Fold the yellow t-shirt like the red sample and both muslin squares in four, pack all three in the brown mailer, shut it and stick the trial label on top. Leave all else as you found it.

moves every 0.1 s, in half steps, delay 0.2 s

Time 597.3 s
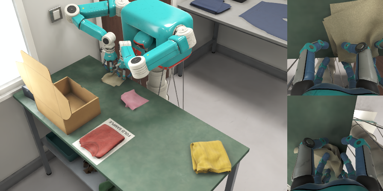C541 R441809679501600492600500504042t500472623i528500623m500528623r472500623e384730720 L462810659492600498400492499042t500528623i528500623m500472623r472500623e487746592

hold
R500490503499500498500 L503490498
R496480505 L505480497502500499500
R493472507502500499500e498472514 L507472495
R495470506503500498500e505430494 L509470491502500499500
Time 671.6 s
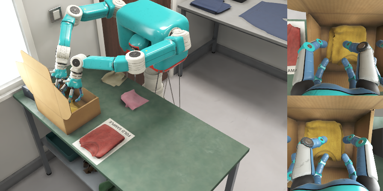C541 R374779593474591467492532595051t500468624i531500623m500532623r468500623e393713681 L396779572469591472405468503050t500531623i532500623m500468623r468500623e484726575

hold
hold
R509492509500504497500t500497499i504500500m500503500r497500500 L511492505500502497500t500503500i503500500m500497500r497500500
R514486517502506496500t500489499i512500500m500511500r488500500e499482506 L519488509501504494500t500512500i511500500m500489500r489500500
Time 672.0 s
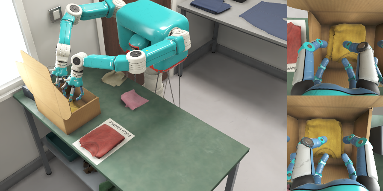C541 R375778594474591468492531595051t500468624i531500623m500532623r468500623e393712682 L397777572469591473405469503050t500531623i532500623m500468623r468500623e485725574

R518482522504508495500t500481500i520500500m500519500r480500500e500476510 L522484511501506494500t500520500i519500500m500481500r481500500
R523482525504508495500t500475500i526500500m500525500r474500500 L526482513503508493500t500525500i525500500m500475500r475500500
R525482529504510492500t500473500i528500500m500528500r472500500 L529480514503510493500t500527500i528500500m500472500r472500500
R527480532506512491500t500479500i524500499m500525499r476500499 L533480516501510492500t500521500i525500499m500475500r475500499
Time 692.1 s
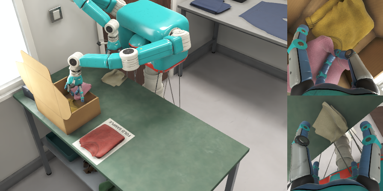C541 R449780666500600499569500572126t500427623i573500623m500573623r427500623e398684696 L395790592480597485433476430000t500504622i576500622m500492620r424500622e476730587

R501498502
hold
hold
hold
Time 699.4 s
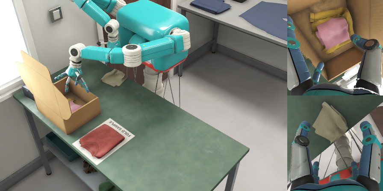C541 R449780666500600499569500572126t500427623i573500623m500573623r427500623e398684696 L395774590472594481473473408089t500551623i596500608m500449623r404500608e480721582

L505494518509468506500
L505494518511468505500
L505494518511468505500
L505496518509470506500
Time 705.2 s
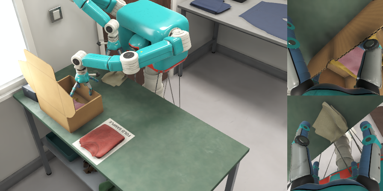C541 R449780666500600499569500572126t500427623i573500623m500573623r427500623e398684696 L408795609498600499572500431089t500552623i596500608m500449623r404500608e477735586

L521498522
L519498521500500497500m500499500
L518496519
L514496517
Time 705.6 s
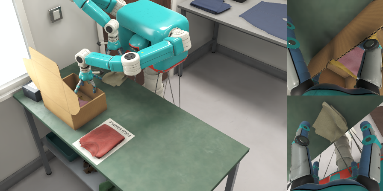C541 R449780666500600499569500572126t500427623i573500623m500573623r427500623e398684696 L413795614499600500572500431089t500552623i596500608m500449623r404500608e478735584

L512496514
L509498509
L505498504m500499501
hold
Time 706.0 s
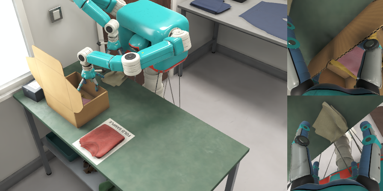C541 R449780666500600499569500572126t500427623i573500623m500573623r427500623e398684696 L416795617500600500572499431090t500552623i596500608m500448623r404500608e478734583

hold
Lm500501500
L501494502t500494500i500500501m500508500r501500501
L499480498500502500500t500481498i498500502m500527496r504500504
L495464493t500468493i495500504m500544487r505500504
L491456491501504502500t500463487i495500504m500549478r505500504
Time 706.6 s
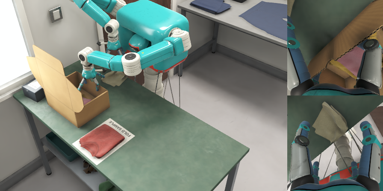C541 R449780666500600499569500572126t500427623i573500623m500573623r427500623e398684696 L416795618500600500572499431089t500551623i596500608m500448624r404500608e479734583

L491458491501506502500t500466484i495500504m500540476r505500504
L494470492500508500500t500508506i504500497m500489509r496500496
Lt500514511m500479516
L500496500t500514510m500479515
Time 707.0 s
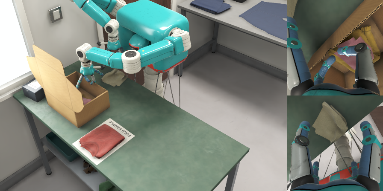C541 R449780666500600499569500572126t500427623i573500623m500573623r427500623e398684696 L415787616500600500570500429000t500511612i591500612m500498607r409500613e479730583

Lt500502502m500489505
Lr499500500
hold
Lt500501500r499500500
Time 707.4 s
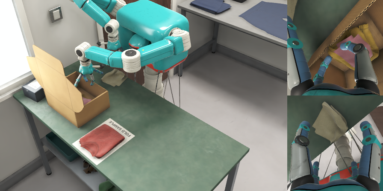C541 R449780666500600499569500572126t500427623i573500623m500573623r427500623e398684696 L414786615500600500569500427032t500524623i596500608m500478622r405500609e478729583

L499494498498506501500
L495490493498514501500
L492488489498518501500
L491488487497520502500
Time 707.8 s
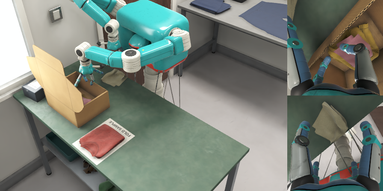C541 R449780666500600499569500572126t500427623i573500623m500573623r427500623e398684696 L414786615500600500567500426033t500523623i597500608m500476623r404500609e478729583

L491488487497522502500
L491488487497524502500
L490488485495526503500
L488488484495528503500
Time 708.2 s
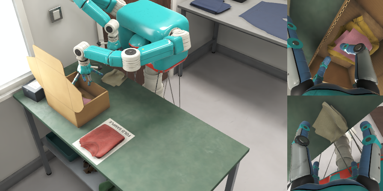C541 R449780666500600499569500572126t500427623i573500623m500573623r427500623e398684696 L412784612498600498555499417034t500524623i597500608m500476623r404500609e478728583

L488490484497528502500
L487492485495528503500
L487494485495530503500
L488494484495532503500
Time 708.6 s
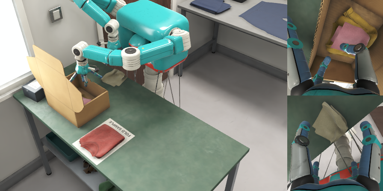C541 R449780666500600499569500572126t500427623i573500623m500573623r427500623e398684696 L409782608496600496536498407034t500524623i597500608m500476623r404500609e478727583

L487496482495532503500
L487498482494532502500
L487500485494534502500
L487500485494534502500
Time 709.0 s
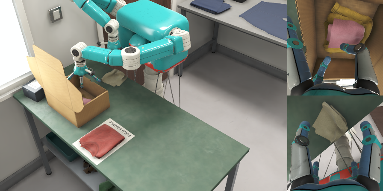C541 R449780666500600499569500572126t500427623i573500623m500573623r427500623e398684696 L406781604492600494514495401034t500524623i597500608m500476623r404500609e478726583

L488502484492534503500
L488502484492534503500
L490502485494532502500
L488504486493532500500
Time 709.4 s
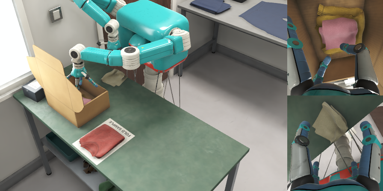C541 R449780666500600499569500572126t500427623i573500623m500573623r427500623e398684696 L403782600489599492488491401034t500524623i597500608m500476623r404500609e478726584

L487506485493532500500
L486506483494532502500
L487506482494528502500
L487508482494526502500
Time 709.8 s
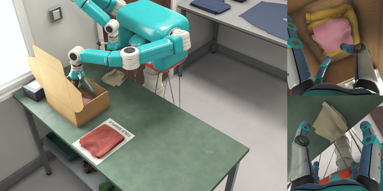C541 R449780666500600499569500572126t500427623i573500623m500573623r427500623e398684696 L399783597486599490464486408034t500524623i597500608m500476623r404500609e477727585

L486514483492524503500
L486522483491522504500
L486530483491518504500
L487534482492516503500
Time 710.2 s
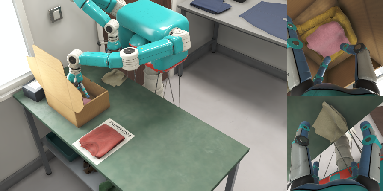C541 R449780666500600499569500572126t500427623i573500623m500573623r427500623e398684696 L396786593483598489446481418034t500524623i597500608m500476623r404500609e476729586

L486534483491516501500
L487532485492514503500
L490522490494508502500
hold
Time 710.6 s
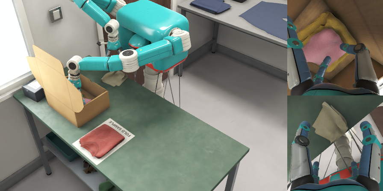C541 R449780666500600499569500572126t500427623i573500623m500573623r427500623e398684696 L393794589479597485436475427034t500524623i597500608m500476623r404500609e475733588

hold
hold
L502498499
L498502497498500501500
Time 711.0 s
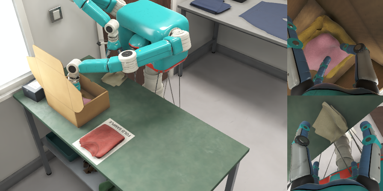C541 R449780666500600499569500572126t500427623i573500623m500573623r427500623e398684696 L391797587478596483434473430034t500524623i597500608m500476623r404500609e475735590

L497506495
L496506498498500501500
L496506498498500501500
L498506497497500502500
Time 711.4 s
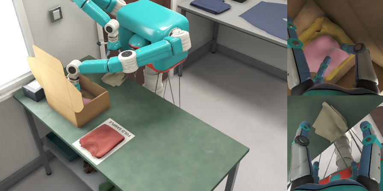C541 R449780666500600499569500572126t500427623i573500623m500573623r427500623e398684696 L390798586477596483434472431034t500524623i597500608m500476623r404500609e474736591

L499508498
L499508498498500501500
L500508500498500501500
L500506500
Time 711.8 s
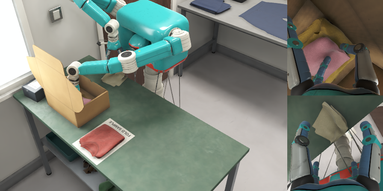C541 R449780666500600499569500572126t500427623i573500623m500573623r427500623e398684696 L390800585476595481434470431034t500524623i597500608m500476623r404500609e474737592

L500506500
L500508500
L500510500
L500508500
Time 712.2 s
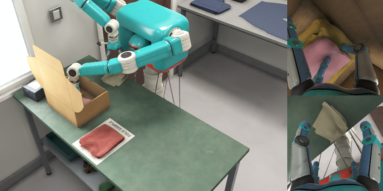C541 R449780666500600499569500572126t500427623i573500623m500573623r427500623e398684696 L389803585476595481434469431034t500524623i597500608m500476623r404500609e474739593

L501508502
L501508502
L501508502
L501508502
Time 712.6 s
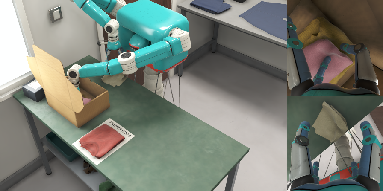C541 R449780666500600499569500572126t500427623i573500623m500573623r427500623e398684696 L389805585476595481434469431034t500524623i597500608m500476623r404500609e473740594

L501506502
hold
hold
hold
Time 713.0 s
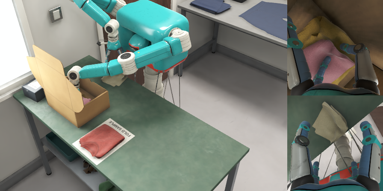C541 R449780666500600499569500572126t500427623i573500623m500573623r427500623e398684696 L389807585476595481434469431034t500524623i597500608m500477623r404500609e473742595

hold
L503498500t500495500m500504500
hold
L504500502t500495500m500504500
Lt500495500m500504500
L504500502t500495500m500504500
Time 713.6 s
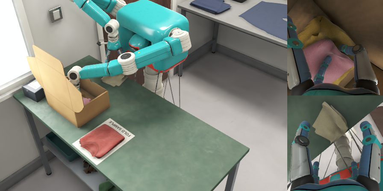C541 R449780666500600499569500572126t500427623i573500623m500573623r427500623e398684696 L389807585476595481434469431027t500520623i597500608m500480623r404500609e473742595

L505500504t500495500m500504500
Lt500495500m500504500
L503498505t500495500m500504500
Lt500495500m500504500
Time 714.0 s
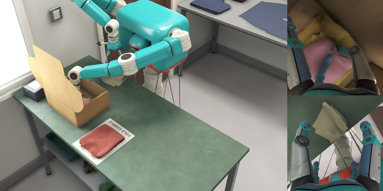C541 R449780666500600499569500572126t500427623i573500623m500573623r427500623e398684696 L390808586476595480434469431017t500514623i597500608m500484623r404500609e474742594

L504500502t500495500m500504500
L504500502t500495500m500504500
L502500503t500495500m500504500
Lt500495500m500504501
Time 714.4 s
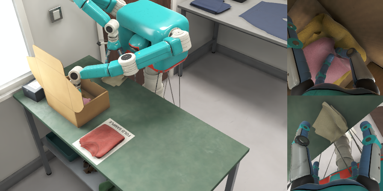C541 R449780666500600499569500572126t500427623i573500623m500573623r427500623e398684696 L391808586476595480434469431007t500509623i597500608m500488623r404500609e474742593

Lt500494499m500505500
Lt500494499m500506499
Lt500493499m500508499
Lt500498499m500509501
